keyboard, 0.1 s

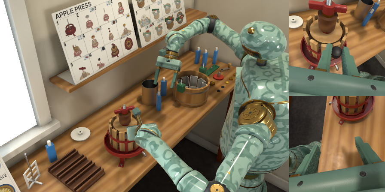R 96 804 1191, -24 80 -55, -92 0 40, 72. L -22 832 917, -18 54 82, 98 1 21, 21. Base. Camera 1057, 0 59 81, 100 -1 0

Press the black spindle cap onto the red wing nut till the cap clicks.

L> a8 r17 w12 q3 x21
